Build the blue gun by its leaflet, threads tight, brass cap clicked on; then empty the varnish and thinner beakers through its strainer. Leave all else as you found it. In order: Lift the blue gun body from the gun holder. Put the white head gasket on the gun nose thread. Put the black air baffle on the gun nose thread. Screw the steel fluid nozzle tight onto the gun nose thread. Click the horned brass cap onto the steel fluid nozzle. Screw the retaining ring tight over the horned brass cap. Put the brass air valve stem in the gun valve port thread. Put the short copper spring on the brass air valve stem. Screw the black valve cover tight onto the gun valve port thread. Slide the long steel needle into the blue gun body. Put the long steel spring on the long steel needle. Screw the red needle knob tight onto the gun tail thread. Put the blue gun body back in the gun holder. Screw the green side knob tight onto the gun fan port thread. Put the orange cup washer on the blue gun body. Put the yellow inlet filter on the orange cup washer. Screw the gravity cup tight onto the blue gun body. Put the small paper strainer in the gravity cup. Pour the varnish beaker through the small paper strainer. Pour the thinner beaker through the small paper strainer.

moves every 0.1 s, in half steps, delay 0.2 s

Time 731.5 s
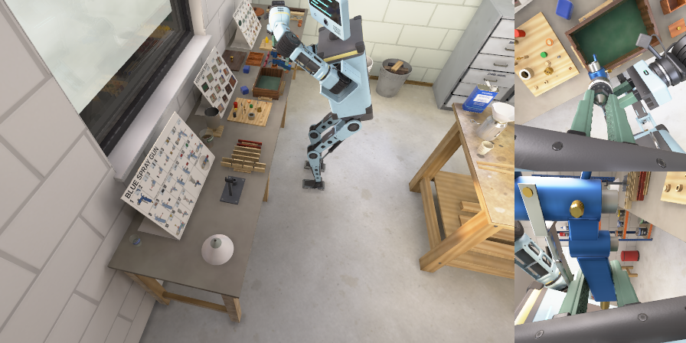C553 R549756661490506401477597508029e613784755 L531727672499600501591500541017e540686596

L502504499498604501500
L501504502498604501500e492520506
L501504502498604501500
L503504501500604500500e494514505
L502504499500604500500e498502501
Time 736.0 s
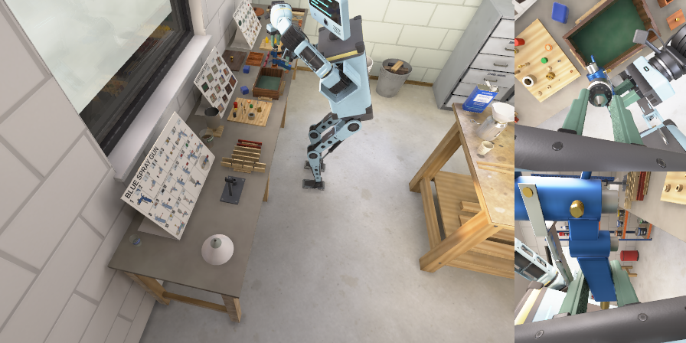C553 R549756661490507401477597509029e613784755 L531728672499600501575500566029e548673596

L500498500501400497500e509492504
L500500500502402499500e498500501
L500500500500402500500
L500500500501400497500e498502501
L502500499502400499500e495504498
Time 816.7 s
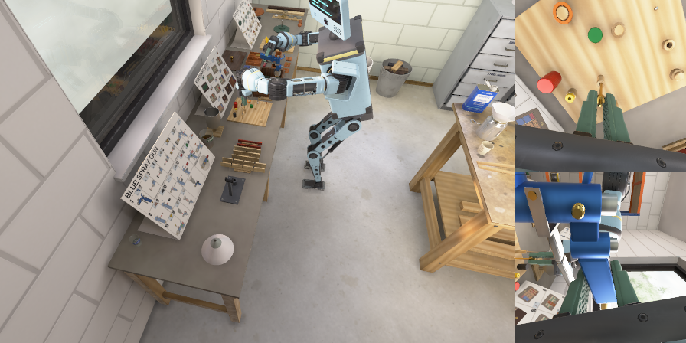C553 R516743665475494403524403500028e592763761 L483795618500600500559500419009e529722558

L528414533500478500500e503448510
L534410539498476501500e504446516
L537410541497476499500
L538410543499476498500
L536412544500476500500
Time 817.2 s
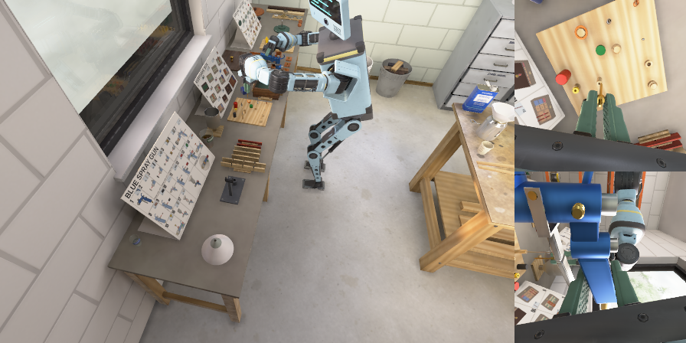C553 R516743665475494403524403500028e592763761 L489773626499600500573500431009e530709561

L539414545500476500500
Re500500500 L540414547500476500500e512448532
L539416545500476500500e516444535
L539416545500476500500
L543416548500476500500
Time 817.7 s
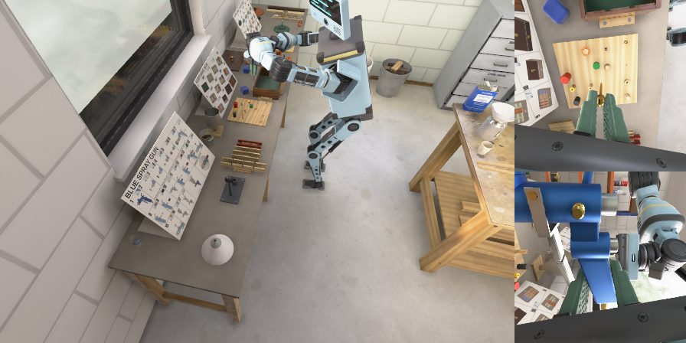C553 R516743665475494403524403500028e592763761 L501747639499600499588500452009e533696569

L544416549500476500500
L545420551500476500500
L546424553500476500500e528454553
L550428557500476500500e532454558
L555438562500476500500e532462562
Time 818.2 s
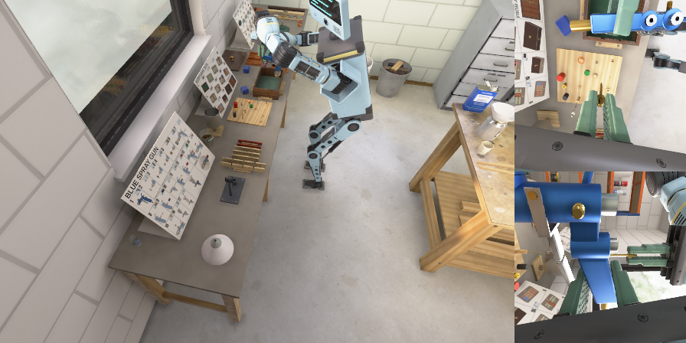C553 R516743665475494403524403500028e592763761 L511727651499600499596500471009e538684582

L557464567500478500500e530474561
L557492567498478501500
L546520553499480503500
L530540536501484502500
L514542518502490499500
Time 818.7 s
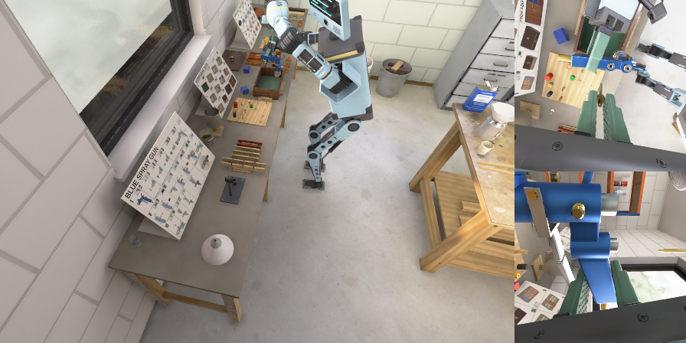C553 R516743665475494403524403500028e592763761 L526717668499600497600501493009e545678597

R499498498 L505532504
L500516500
L500504500500500500500
hold
hold
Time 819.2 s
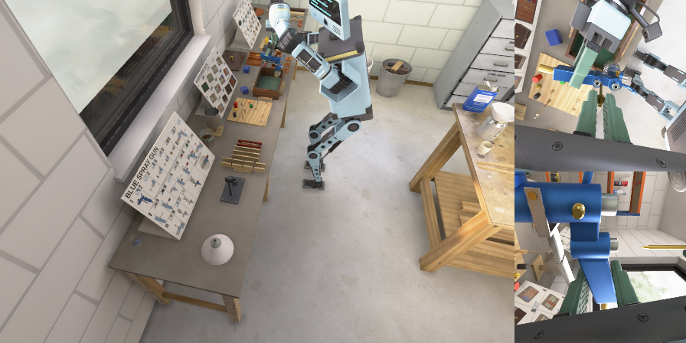C553 R516743665475494403524403500028e592763761 L528725672499600498600501499009e544680598

hold
L499508494
L496516488498500501500
L493520486
L494516489e497498490
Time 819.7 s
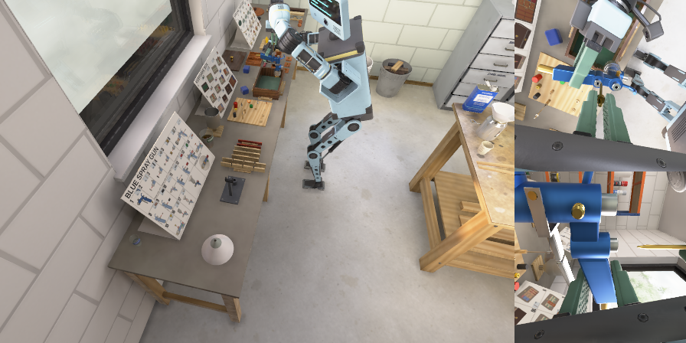C553 R516743665475494403524403500028e592763761 L528727670498600497600502499009e543681596

L499512494e501494493
L501508497e498500496
L500510500
L500512500
L500518500
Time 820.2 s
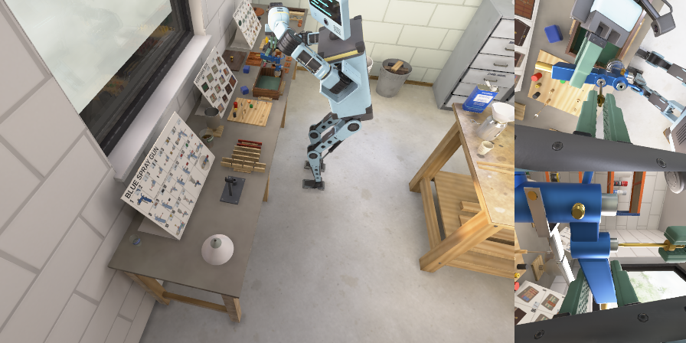C553 R516743665475494403524403500028e592763761 L527730669498600497600502499009e542681595

L500524500
L500526500
L500524500
L500524500
L500524500
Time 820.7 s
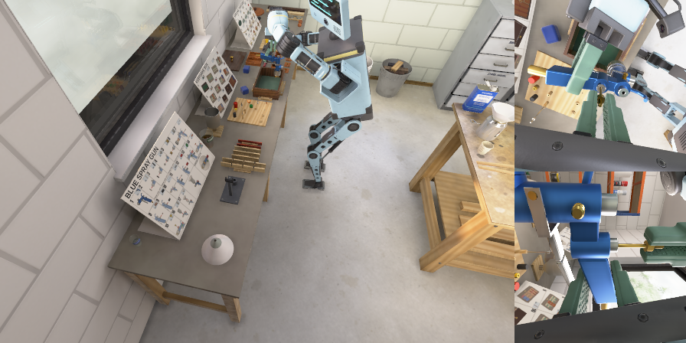C553 R516743665475494403524403500028e592763761 L527737669498600497600502499009e540684594

L499524498
L499522498
L500514500499500503500
R500498500499500498500
hold
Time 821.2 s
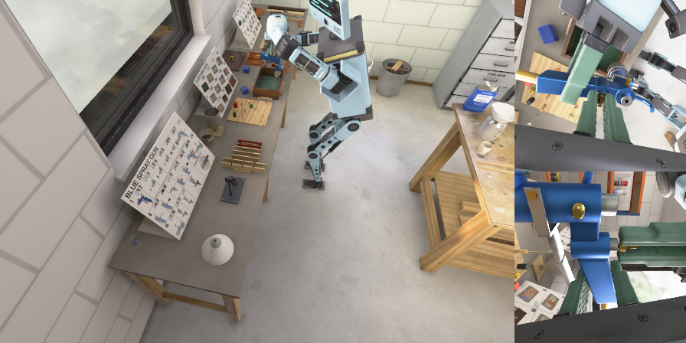C553 R515743665475494403524403500028e592763761 L527742669498600497600502499009e539686594

hold
L500500500500500500510
hold
hold
hold
L502488499
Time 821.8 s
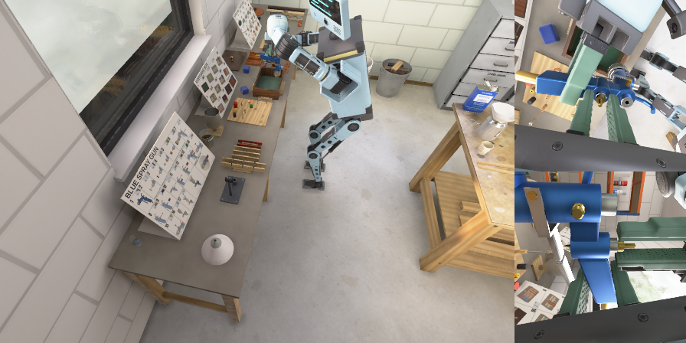C553 R515743665475494404524403500028e592763761 L527742669497600497600503499019e539686594

L503466501e511482503
L500450491e513474495
L497446472e509476473
R502498499 L489456445502502499500e499482446
L483476419e493490422
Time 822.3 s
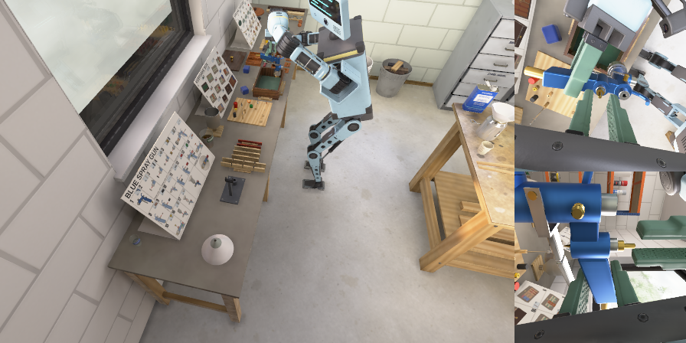C553 R516743665475494404524403500028e592763761 L527734668497600497600503499019e541682592

L480504409501502497500e490502411
L482536417
L485566436499502498500
L487590457500502500500
L489600474500502500500e482542469
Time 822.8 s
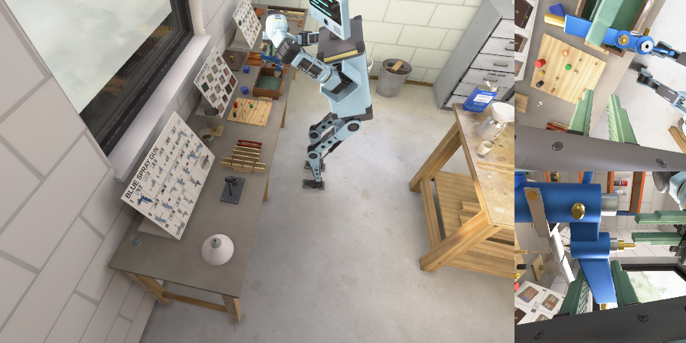C553 R516743665475494404524403500028e592763761 L522737646499600498600501497019e538684571

L492606484500502500500e481544485
L494606492500504500500e479550495
L496606497e480550501
L496608500502502499500e482548505
L496606502502502499500
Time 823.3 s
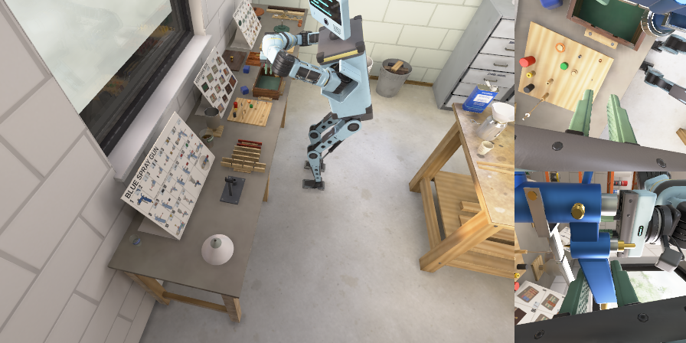C553 R516743665474494404524403500028e592763761 L521763642499600499600501495019e532698567

L497610499
L496604500502502499500
L496598502e490548512
L498586501501502502500
L498564501501502502500
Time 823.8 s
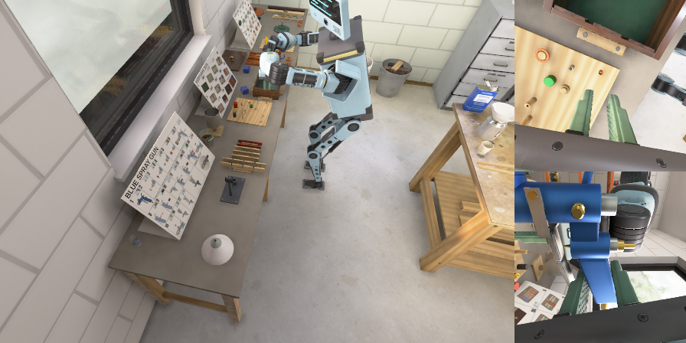C553 R516743665474494404524403500028e592763761 L520795642501600500600499493019e528712570

L500546500
L500524500
hold
hold
L499500498
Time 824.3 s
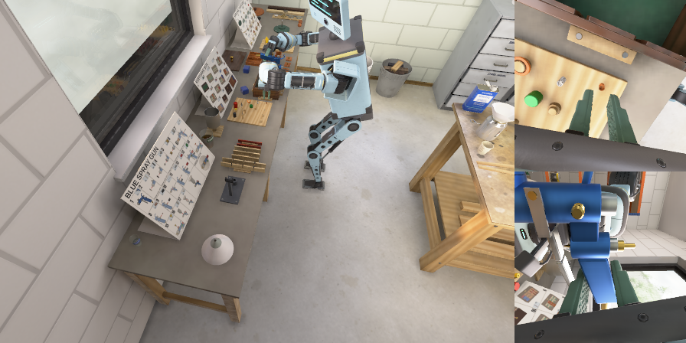C553 R516743665474494404524403500028e592763761 L520805642500600500600500492019e528719571

hold
L502508499
L503520501
L502528499
L504530498
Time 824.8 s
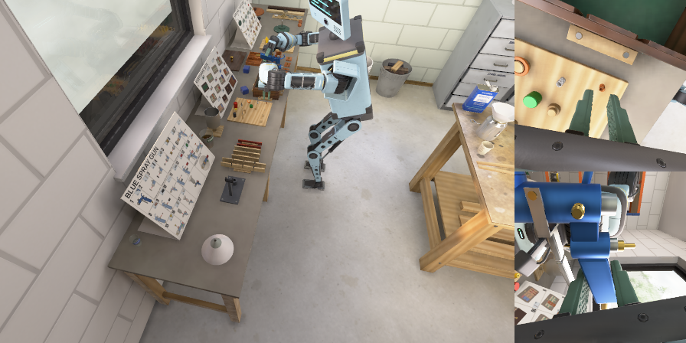C553 R516743665475494404524403500028e592763761 L520807642500600500600500492019e527720571

L502528499
L502526499
L500520500
hold
hold
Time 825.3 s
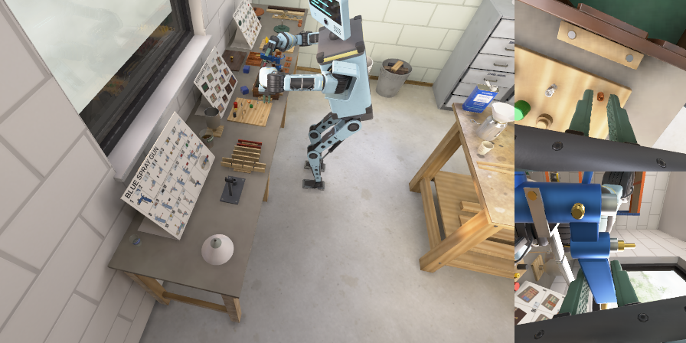C553 R516743665475494404524403500028e592763761 L521814642500600500600500492019e527724572

hold
L502500499500500500496
hold
L500500500500500500496
hold
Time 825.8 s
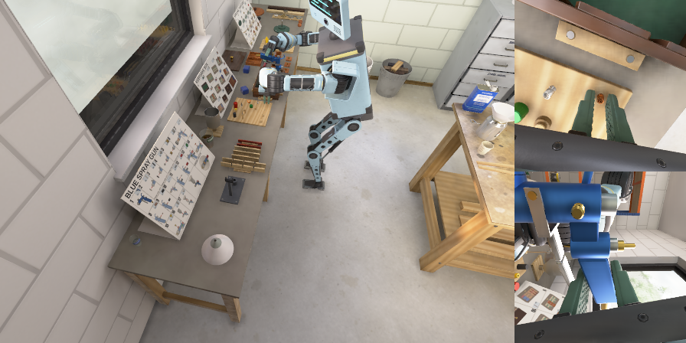C553 R516743665475494404524403500028e592763761 L521815642500600501600500492015e527725572

L500500500500500500497
hold
L500500500500500500497
hold
L500490500e500486500
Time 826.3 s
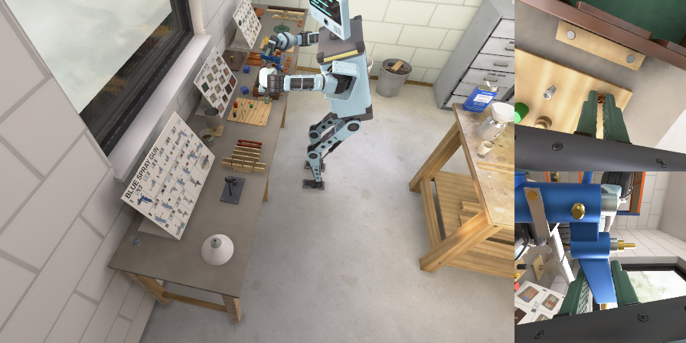C553 R516743665475494404524403500028e592763761 L521815642500600501600500492008e527725572

L500472500
L500450500
L503430501
L503412501
L504398500e509438486
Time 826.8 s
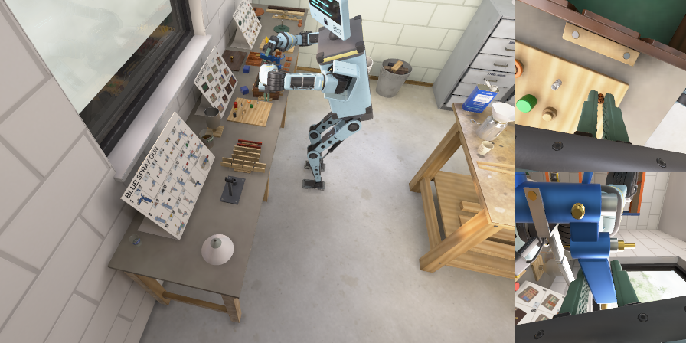C553 R516743665475494404524403500028e592763761 L521802642500600501600500492008e528718571

L503392501499498498500e511436487
L503390501e513440486
L502394499e514446488
L502394499e513452491
L501390502500498500500e519446493
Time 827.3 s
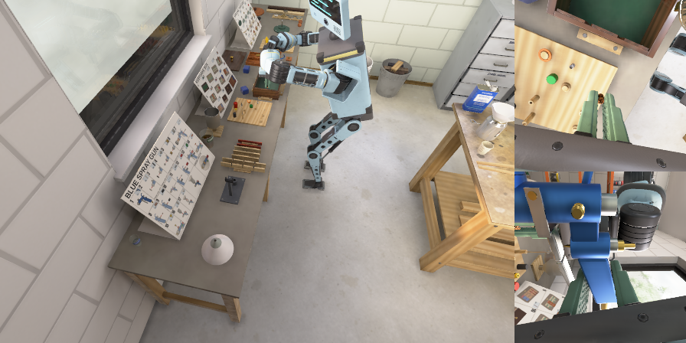C553 R516743665475494403524403500028e592763761 L521776642500600500600500493008e531703567

L504394503
L505392504
L505390509
L507396517e521452518
L508398525500498500500e524450528
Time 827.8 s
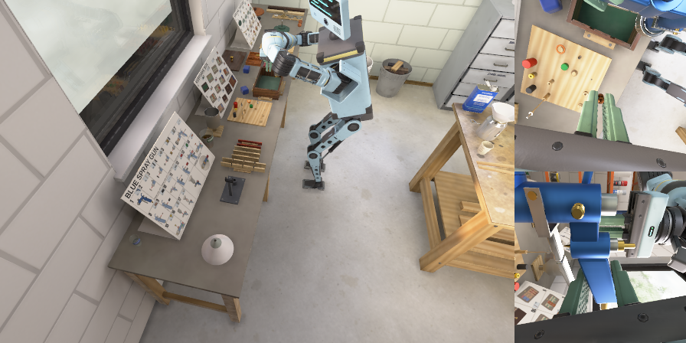C553 R516743665475494404524403500028e592763761 L521743643500600500600500494008e535690567

L511408539e521458545
L515424560e518468565
L518450578e516478582
L519482594e514492592
L518516590500498500500e510508585
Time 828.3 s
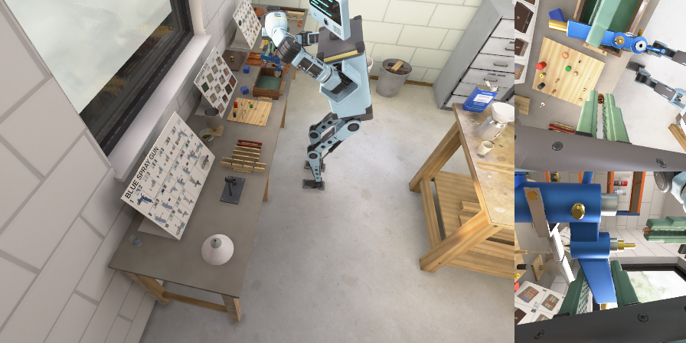C553 R516743665474494404524403500028e592763761 L525724658500600500600500495008e541679581

L515536573e506516567
L510542545e500518538
L503534519
L499524503
L499512498
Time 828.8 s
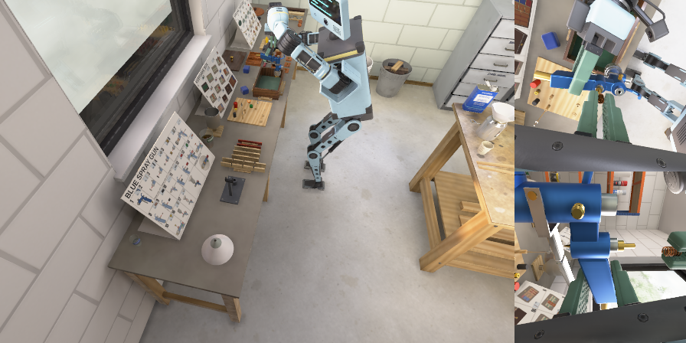C553 R516743665475494404524403500028e592763762 L528731672500600499600500496008e542683597

hold
hold
hold
hold
L501502493
L501506488
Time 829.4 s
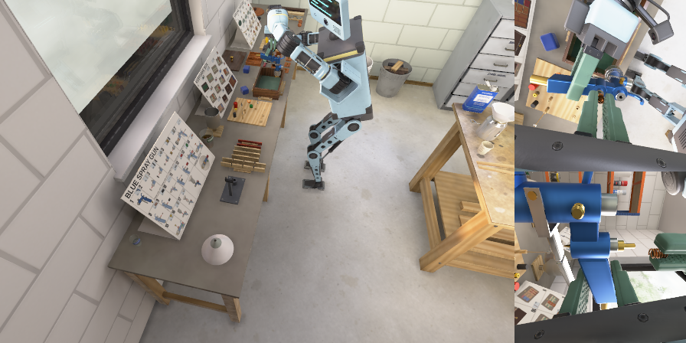C553 R516743665475494404524403500028e592763762 L527733672500600500600500496008e541683596

L500506487
L501506488
L501504493
hold
hold
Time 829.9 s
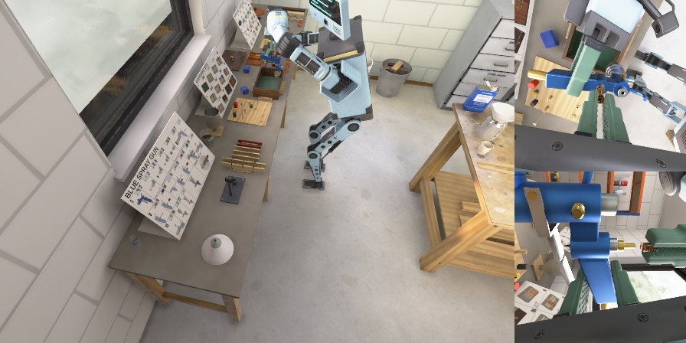C553 R516743665475494404524403500028e592763762 L527734669500600500600500495008e540684593

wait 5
L501504497
L501506497
L500508500
L500514500
L500520500
hold
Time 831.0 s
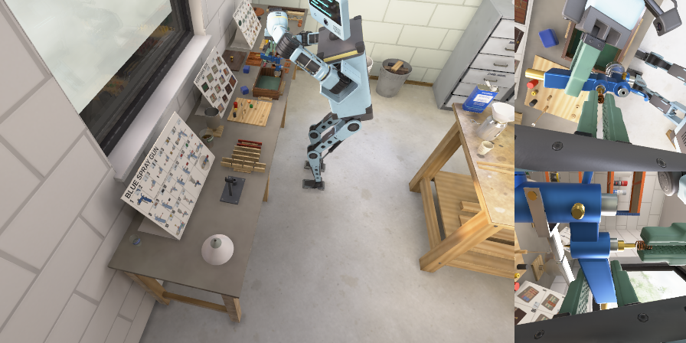C553 R516743665475494404524403500028e592763761 L528736669500600500600500495008e540684593

L500504500
hold
hold
L500500500500500500524
hold
hold
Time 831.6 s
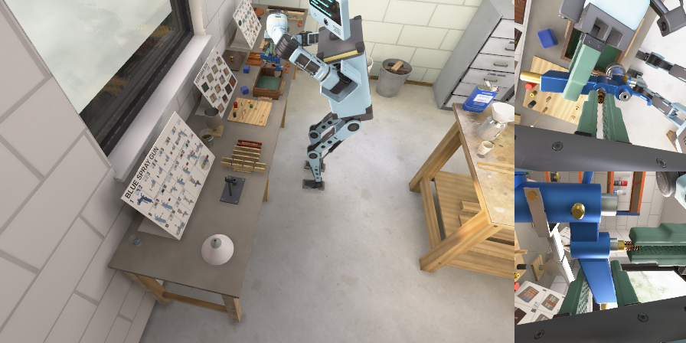C553 R516743665475494404524403500028e592763762 L528738669500600500600500495016e539685592

hold
L499486498500496500500
L495460494500492500500e511480499
L480448479502484499500e510476484
L459456456502476499500e504480469
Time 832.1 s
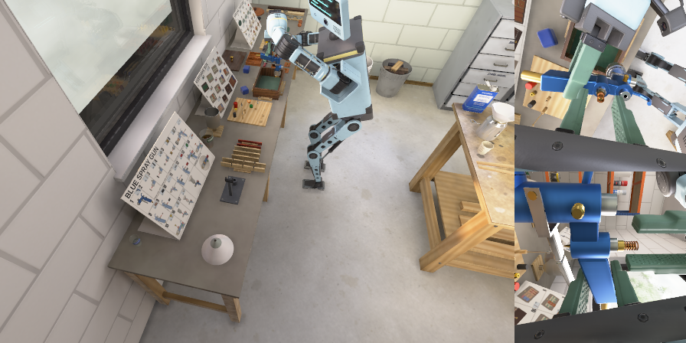C553 R516743665475494404524403500028e592763761 L527736669500600500600500497032e540683592

L438482437500470500500
L429508429500466500500
L429530429500464500500
L433550431500464500500
L435562437500464500500e484526456
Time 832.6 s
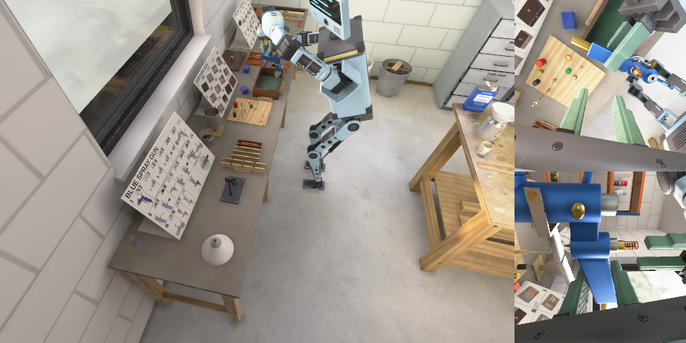C553 R516743665474494404524403500028e592763761 L513731654500600501597500523032e538684580

L436568438498464501500e487526462
L440570441498464501500e486532464
L443574442500464500500e485536467
L444578444500464500500e487538471
L444578444501464502500e485540476
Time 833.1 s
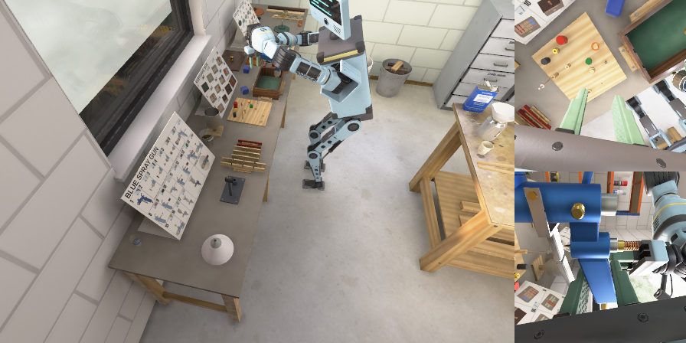C553 R516743665474494404524403500028e592763761 L494751636501600500582500557032e534692569

L445580445501464502500e487544475
L447580446501464502500e488542481
L448580448500464500500e490542489
L448584448498464501500e488550495
L449582450499466503500e488548499
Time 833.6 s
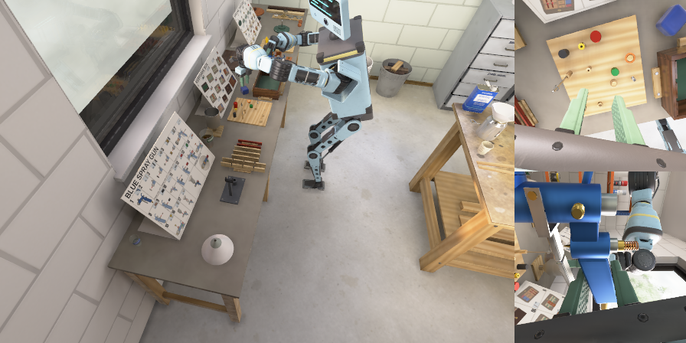C553 R516743665475494404524403500028e592763761 L481771622500600500560500580032e531704564

L452588451501466502500e488550504
L458580459501466502500e490550507
L468574469500470500500
L480560483500480500500
L492544493
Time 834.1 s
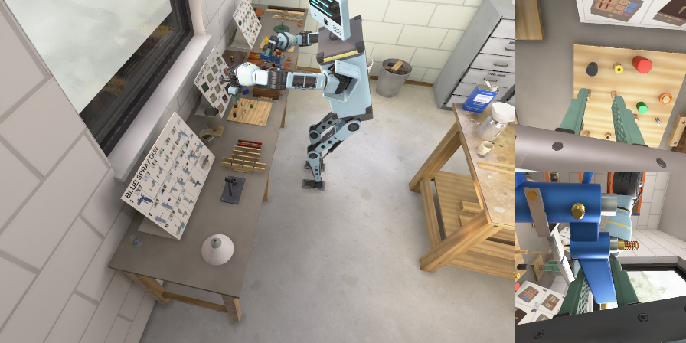C553 R516743665475494404524403500028e592763761 L469794610500600500532500595032e528718566

L499524498
hold
L500502500
hold
hold
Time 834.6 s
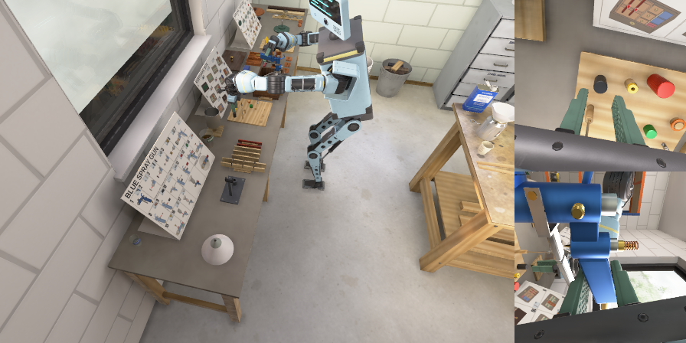C553 R516743665475494404524403500028e592763761 L467802608500600500526500597032e528722567

L498514501
L498528501
L498534501
L496530502
L497530499
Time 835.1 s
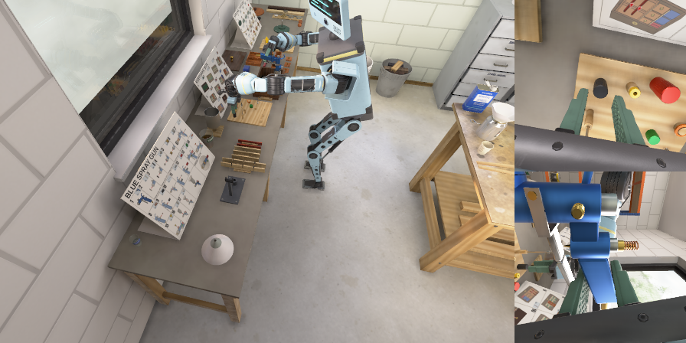C553 R516743665474494404524403500028e592763761 L467807608500600500526500597032e527726568

L500526500
hold
L500504500
hold
hold
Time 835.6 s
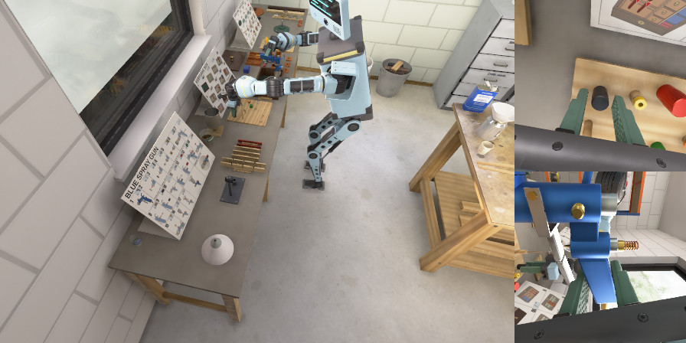C553 R516743665475494404524403500028e592763761 L466812609500600500526500597032e527729570

L500500500500500500468
hold
hold
hold
L502496499
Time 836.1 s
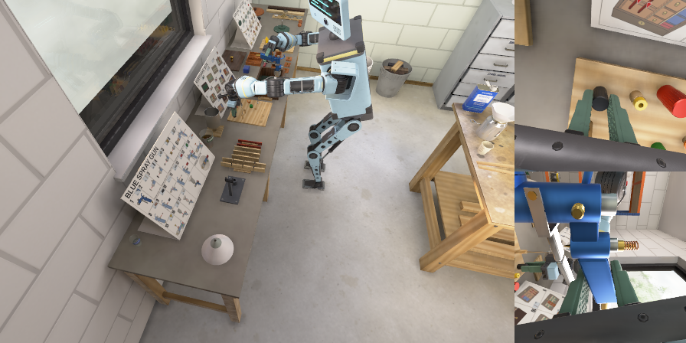C553 R516743665475494404524403500028e592763761 L466812608500600500526500597020e527730570

L502482499500498500500
L504464503501496502500e498470492
L511446512500490500500e502454490
L524434524500484500500e502448487
L536428535499480498500e505446488
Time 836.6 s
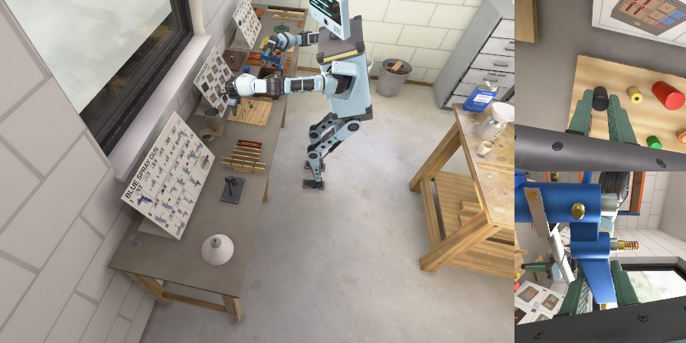C553 R516743665475494403524403500028e592763761 L468803610500600500521500598020e528723568

L543418543500476500500e507438492
L551422546499474498500e508440498
L550420548501474497500e509442504
L551426550501476497500
L552424552500476500500
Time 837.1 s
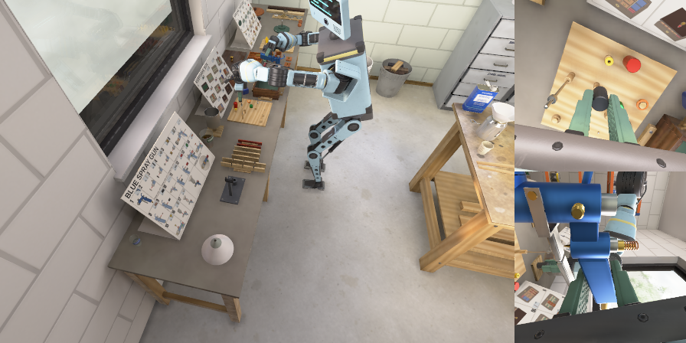C553 R516743665475494404524403500028e592763761 L479784621500600500500500600020e529707566

L554424551500476500500
L554426551502474499500e515448519
L553426554502474499500e516450526
L552426552499476498500e520448530
L554428551499476498500e520454530
